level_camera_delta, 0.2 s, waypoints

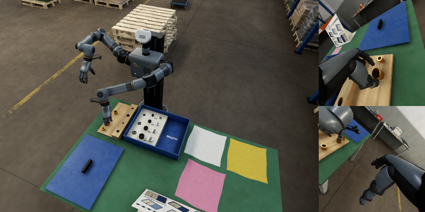R -542 926 1091, 0 100 0, -38 0 -92, 96, tips 17 -13 122, 29 106 123, 6 107 125, -18 107 121. L -368 1088 775, 0 100 0, -30 0 95, 27, tips 16 -16 123, 26 -76 125, 6 -44 75, -13 -40 66. Base. Camera 1985, 2 76 65, 100 -3 0

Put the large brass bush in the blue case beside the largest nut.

R500500500 L500507500500500500501t500500500i500500500m500500500r500500500 B500500500
